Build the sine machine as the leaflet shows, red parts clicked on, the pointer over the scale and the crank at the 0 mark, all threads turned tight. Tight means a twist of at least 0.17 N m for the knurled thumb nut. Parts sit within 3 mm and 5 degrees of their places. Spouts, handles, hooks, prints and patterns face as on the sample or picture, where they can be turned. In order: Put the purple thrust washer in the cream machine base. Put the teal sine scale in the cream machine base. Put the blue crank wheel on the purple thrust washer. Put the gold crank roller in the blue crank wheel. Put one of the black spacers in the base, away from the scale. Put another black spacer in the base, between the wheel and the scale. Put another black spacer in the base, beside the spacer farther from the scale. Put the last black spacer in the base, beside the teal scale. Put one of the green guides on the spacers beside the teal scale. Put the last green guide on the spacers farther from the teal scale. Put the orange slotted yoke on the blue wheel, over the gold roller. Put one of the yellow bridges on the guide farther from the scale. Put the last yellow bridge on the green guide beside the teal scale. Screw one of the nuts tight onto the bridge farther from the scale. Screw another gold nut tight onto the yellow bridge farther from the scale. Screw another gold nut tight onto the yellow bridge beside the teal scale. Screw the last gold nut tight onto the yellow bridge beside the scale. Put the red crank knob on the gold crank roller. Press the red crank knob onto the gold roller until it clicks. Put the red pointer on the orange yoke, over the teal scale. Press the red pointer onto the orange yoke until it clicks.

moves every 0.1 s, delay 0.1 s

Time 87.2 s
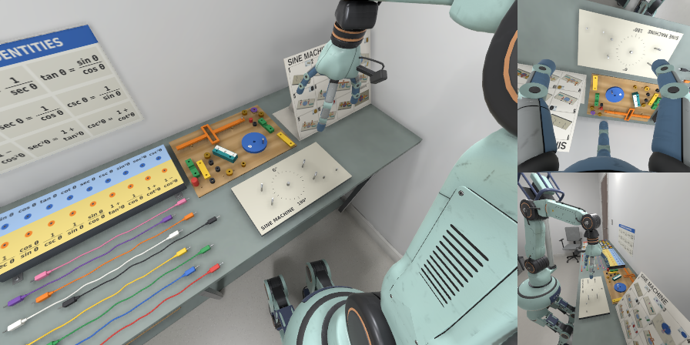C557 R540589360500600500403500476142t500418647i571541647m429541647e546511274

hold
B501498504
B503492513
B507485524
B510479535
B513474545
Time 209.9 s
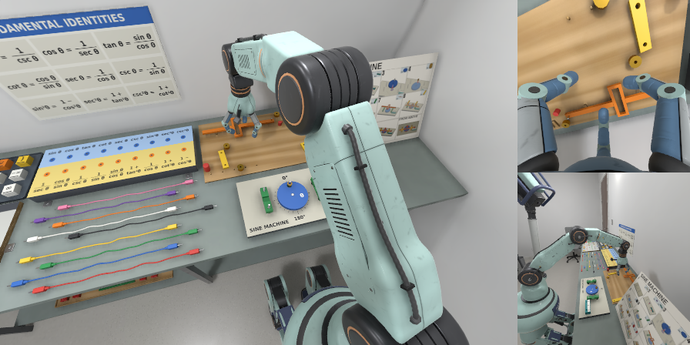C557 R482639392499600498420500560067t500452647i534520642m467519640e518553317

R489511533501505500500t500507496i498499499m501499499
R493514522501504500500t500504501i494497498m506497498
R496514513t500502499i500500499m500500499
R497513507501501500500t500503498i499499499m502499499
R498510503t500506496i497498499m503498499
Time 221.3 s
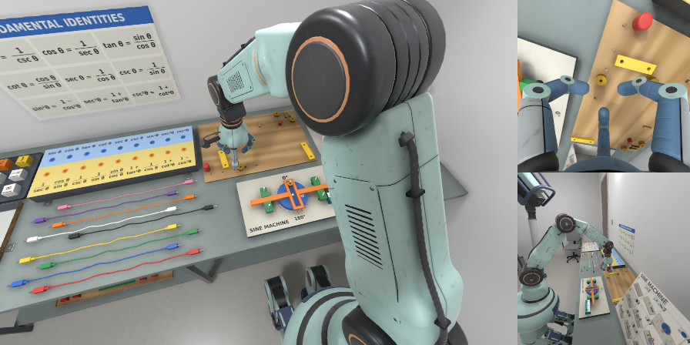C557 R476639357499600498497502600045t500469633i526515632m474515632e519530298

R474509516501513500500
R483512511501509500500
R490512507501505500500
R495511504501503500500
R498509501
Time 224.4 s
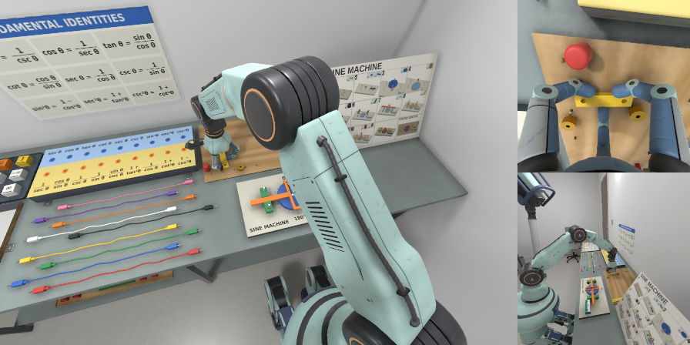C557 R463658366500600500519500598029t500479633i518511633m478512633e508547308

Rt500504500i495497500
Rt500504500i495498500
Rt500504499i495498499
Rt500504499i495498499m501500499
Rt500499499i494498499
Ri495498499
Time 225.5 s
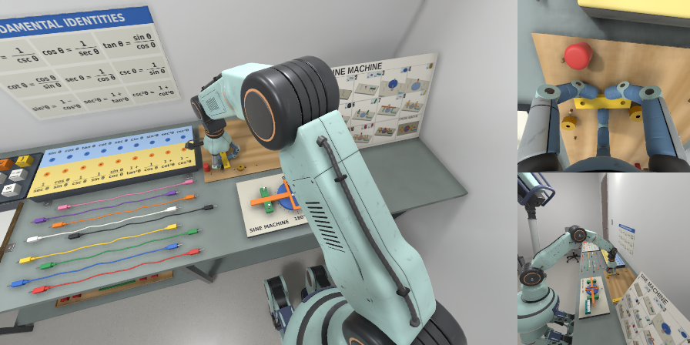C557 R463658366500600500519500598022t500482633i510504634m475513633e508547308

Rt500502499i494499496m506498498
Rt500505498i492497494m509496496
Rt500504498i492497494m509496496
Rt500503498
hold
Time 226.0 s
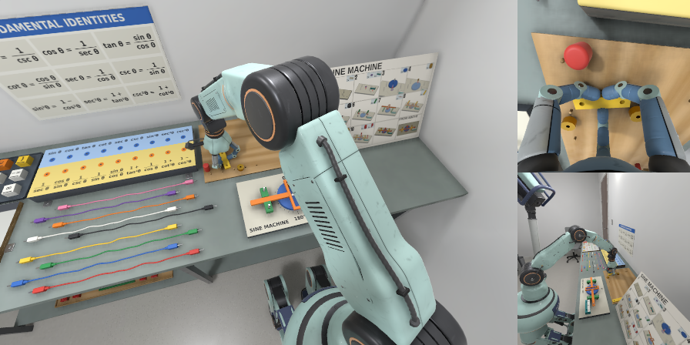C557 R463659365500600500519500598017t500486631i509500632m476512633e508548308

hold
hold
hold
R500496500i492501496
R500491499m508496496
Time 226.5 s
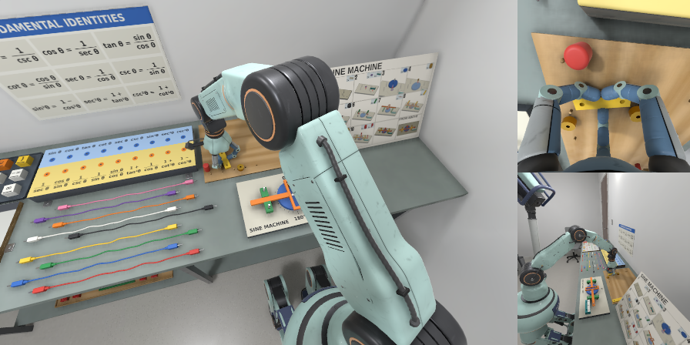C557 R463658365500600500519500598016t500486630i508500632m476513633e508547308

R503484496i493502497
R508479491500501500500i494502497
R515474484500502500500
R521471476500503500500t500501500
R528474469500503500500
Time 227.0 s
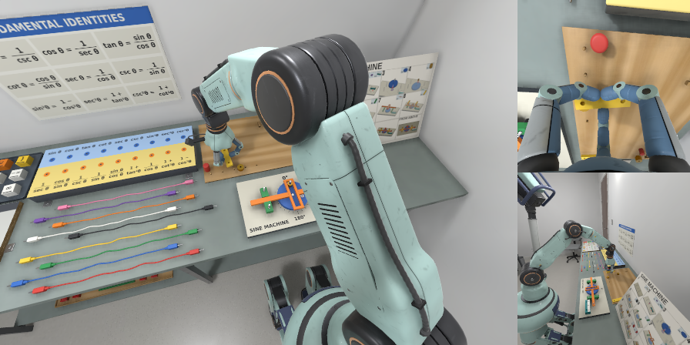C557 R468647360499600501521500598016t500486630i508500632m476513632e512539303

R533480464499504499500
R536487460499504499500m507495496
R537492458499504500500
R537495458499505500500
R534497461499505499500t500501499i494503498
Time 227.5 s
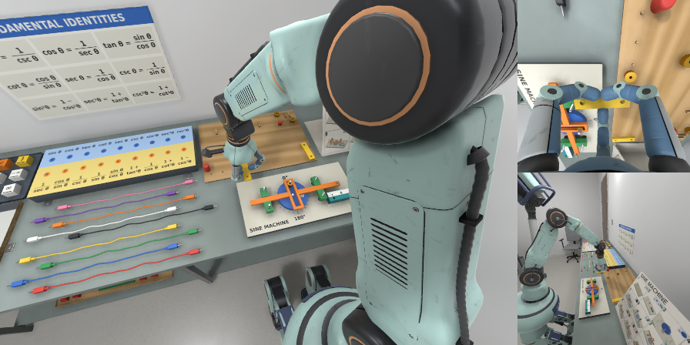C557 R487639340499600501528500596016t500486631i507500632m476512632e526521288

R530498466500504499500
R525499472500503499500
R519500479499502500500
R513502485499502500500
R507505492
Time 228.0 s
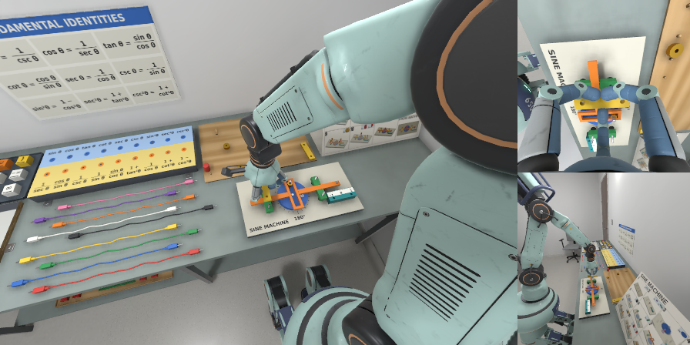C557 R501638324499600501534500594016t500486631i507500632m476512632e535512275

R503507496
R501506499
R500505500
R500503500m507495496
hold
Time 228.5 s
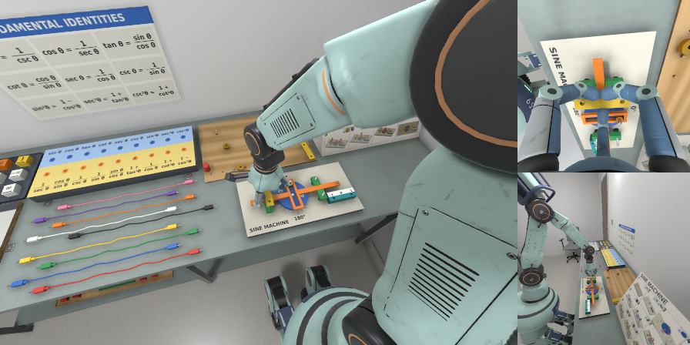C557 R502641322499600500535500594016t500486631i507500632m476512632e535513276

hold
R500501498500499503500i494501496m508497497
R500502498500498506500
R501502498500497507500
R501502498500497507500
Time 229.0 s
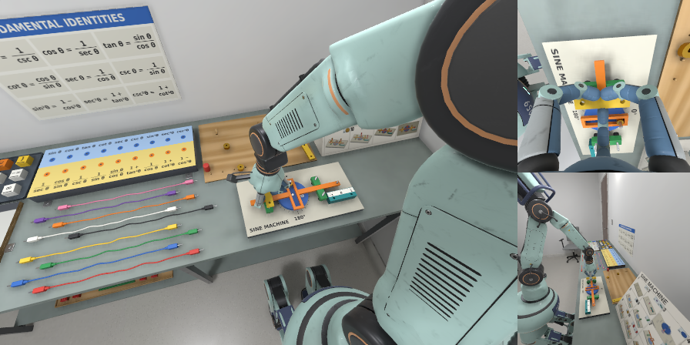C557 R502642322494600500533502594016t500486631i507499632m476512632e536512275

R501503499
R500503500
R500503500
R500503500
R500504500
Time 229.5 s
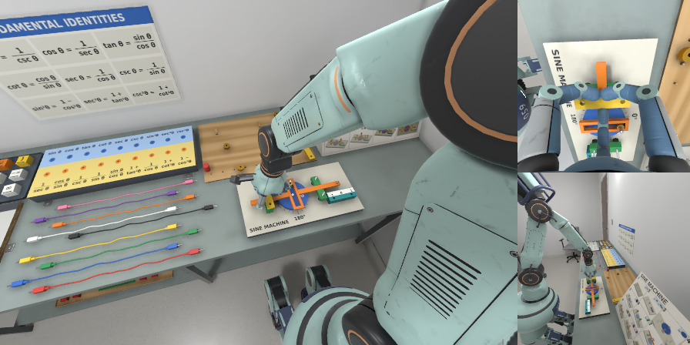C557 R502643321489599500531503595016t500486630i507499631m476513632e537512276

R500505500
R500506500i494502498
R500506499i494503499
hold
R500504500m507495498
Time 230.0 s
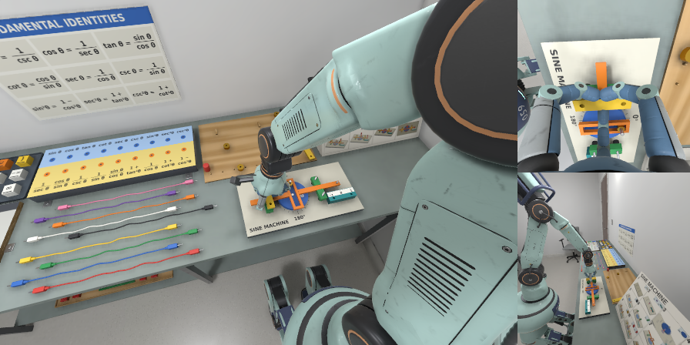C557 R502645321489599500531503595016t500486630i507499630m476513632e536513277

Rm507495497
hold
Ri495504500
R500498500
R500494499m507495497
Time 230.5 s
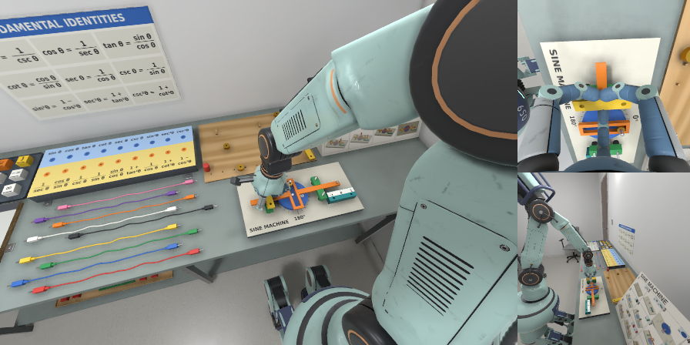C557 R502645321489599500531503595016t500486630i507499630m476513632e536513277

R500493500
R500495500i494501497m508497497
R500497500m508497497
hold
hold
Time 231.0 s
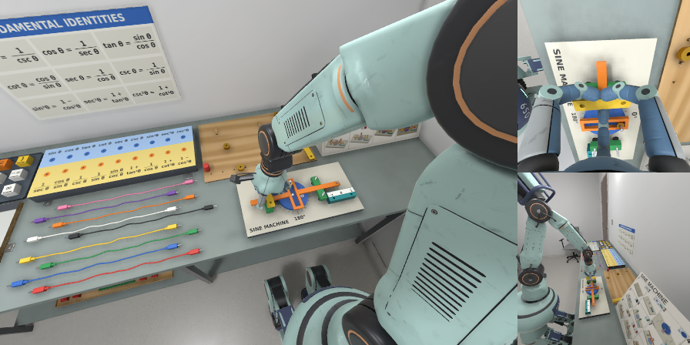C557 R502642321489599500531503595016t500486630i507499631m476513632e537512275

hold
R499501500502500495500
R498502500505500490500
R497502500506499489500
R497502500505499489500
R499502501503500493500
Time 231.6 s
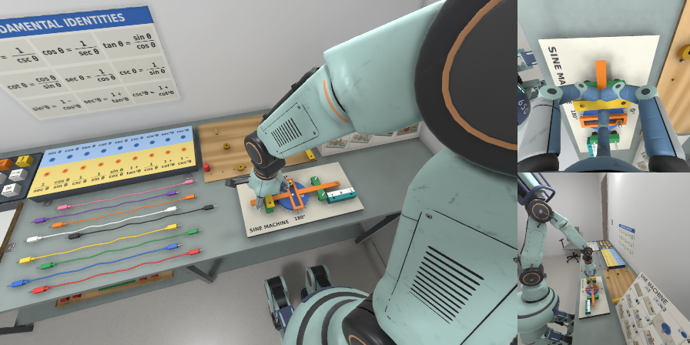C557 R502643321500600506530494595016t500486630i507499631m476513632e535512275

R500503501
R501504500m508495496
R500504500
R500504500i494502497
R500504500
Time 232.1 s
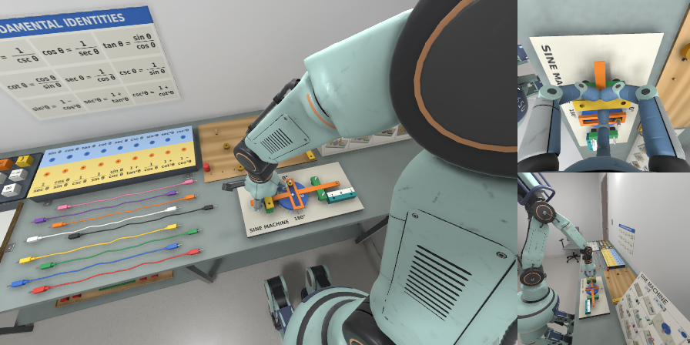C557 R502645322507599508529490595016t500486630i507499631m476513632e533513276

R500503500
R500503500
hold
R500501499
hold
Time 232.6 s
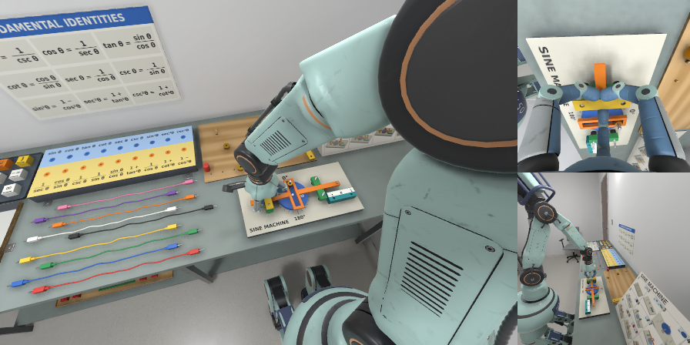C557 R502646322507599508530490595016t500486630i506499631m476513632e532514277

R500500500
hold
R500503500
R500507500
R500507500
R500506501
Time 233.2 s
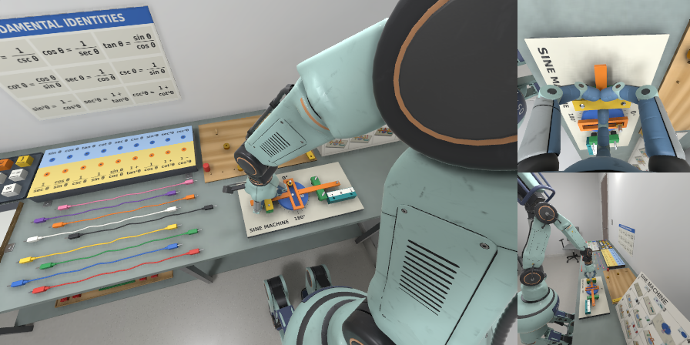C557 R502648322507599508530490595016t500486630i506499631m476513632e531515279

R500504500
R500502500i496501498m506497497
Ri499500499m502499499
Rt500499500i501500500m499500500
Rt500496500i503502500m497501500
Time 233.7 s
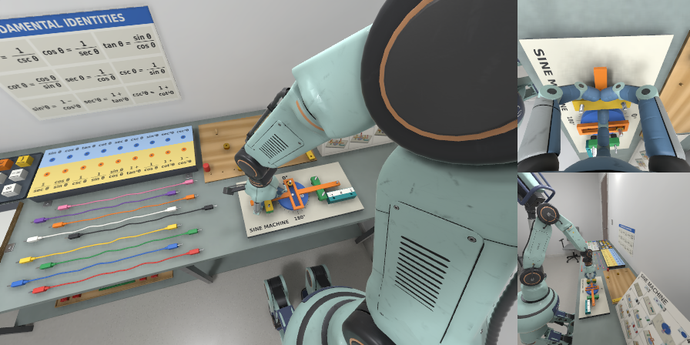C557 R502650322506599508530490595016t500486630i507499631m476513632e530515280

Rt500494500i505503500m496502501
Rt500483503i521515501m489507511
Rt500482503i522517501m487509512
Rt500483503i515512501m485510513
Rt500495501i505505501m484512511
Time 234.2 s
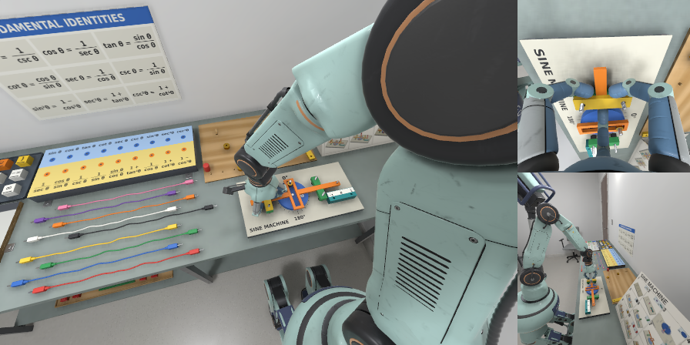C557 R501649322507599509530490595043t500469632i525512631m473514637e531515279

Rt500502500i499501501m482513510
Rt500505500m480514509
Rm480514508
Rm481513506
Rm484510505
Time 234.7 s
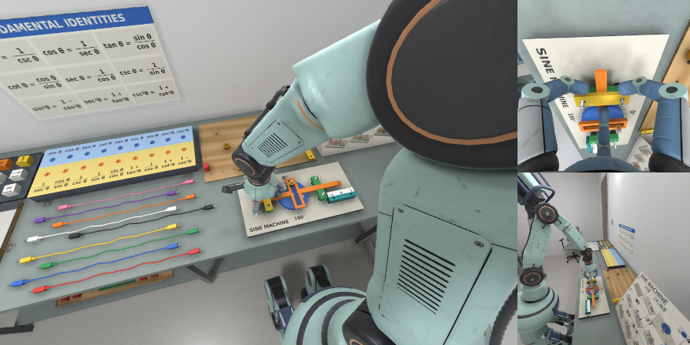C557 R501647322508599509530489595050t500469633i526515632m467520642e531515279

Rm487507504
Rm492503503
Rm496499503
Rt500500501m501495503
R501507499m505493502
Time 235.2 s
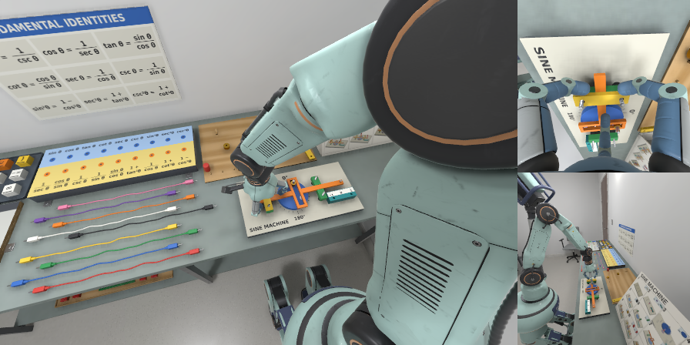C557 R502648322510599510529488595062t500470633i526515632m453531644e530515279

R500504499m508491502
R501500499498501504500m511489501
R504492502499503504500m513488500
R508486508499506504500t500498499i501501500m506494502
R515483517499509503500m511495490
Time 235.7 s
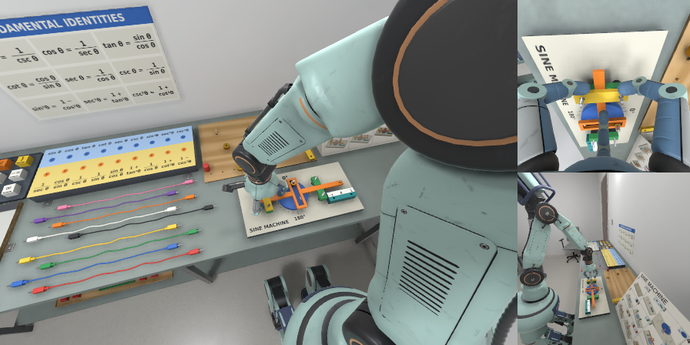C557 R502646322508599509531489594054t500470634i526515632m460522646e532514277

R521485525500513502500m511496487
R527490533500517502500t500500499
R531494539500519502500t500499502i498499499m498501503
R535498543500520501500t500502501i495497498m499500505
R537499544500520501500t500500501i500499500m500500499
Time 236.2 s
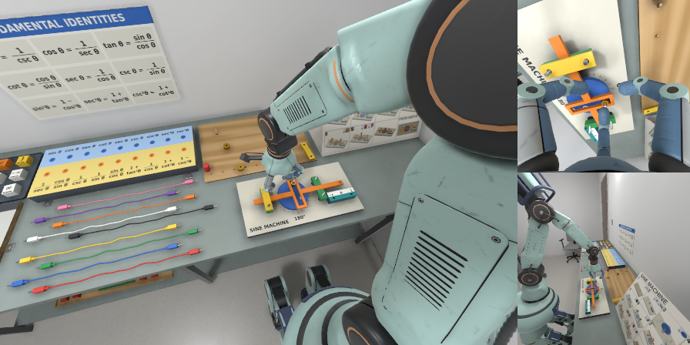C557 R514639337505600506555492583047t500468633i527516632m472516635e537514279

R537500544500520501500t500501501i498499499m506497493
R536500544500520501500t500502500i496498499m508495492
R534501542500519501500t500499500i501501501m497501501
R532502539500519501500t500500499i503502502m498501500
R529503534500518500500t500499498
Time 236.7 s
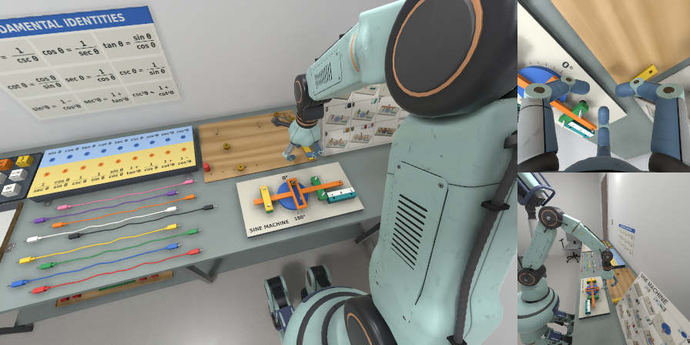C557 R536639363504600502584495554042t500469634i523514631m475514634e542523296

R524505528501514500500
R517508521501510500500t500500499
R511511514500508500500
R506513508500505500500
R503512504
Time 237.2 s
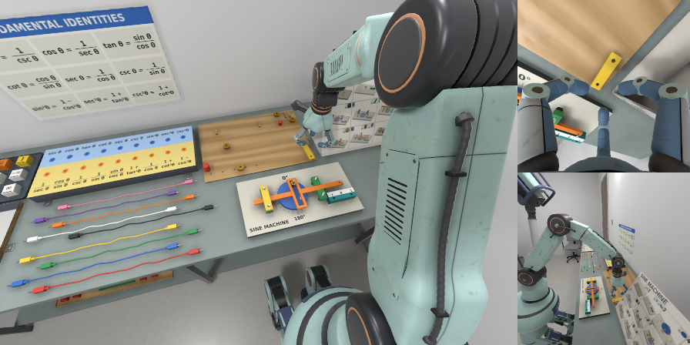C557 R546643375504600501594496534046t500469632i527516633m473515633e545529304

R501509501
R500505500
R500503500
hold
hold
